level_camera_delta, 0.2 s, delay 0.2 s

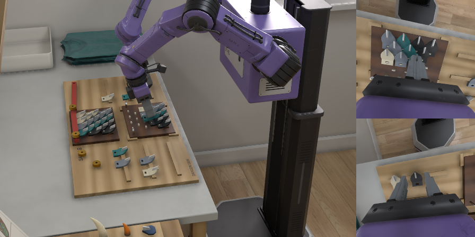R -116 990 1973, 29 96 7, 21 0 -98, 46. L -94 988 1713, 28 96 6, 21 0 -98, 2. Base. Camera 1044, 0 51 86, 100 0 0

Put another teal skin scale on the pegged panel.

R500510500500500500473 L499502500500500500498 B500500500
